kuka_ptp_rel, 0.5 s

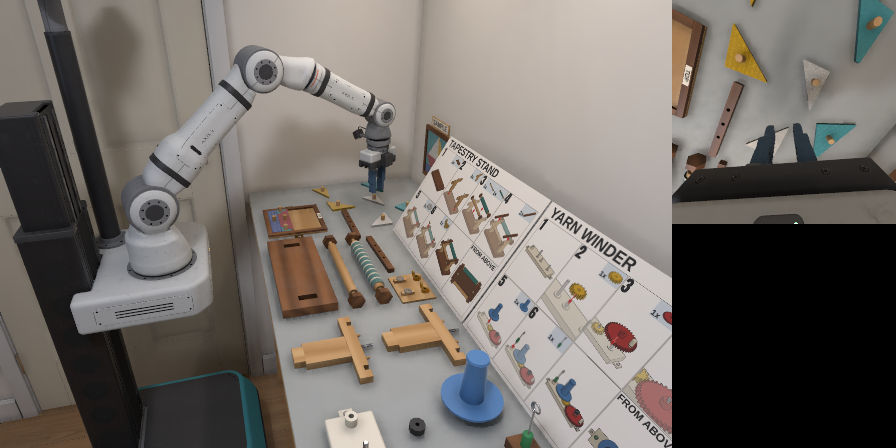R joints -13 41 78 0 62 -106, 674 146 82, -1 0 -100, 87 49 -1, 24. Torso joints 425. Base. Camera 217 -1078 638, 23 86 -46, 96 -27 -1

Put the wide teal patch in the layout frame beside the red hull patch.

PTP_REL {A1 1.61, A2 17.60, A3 -29.33, A4 -0.02, A5 11.90, A6 2.41}
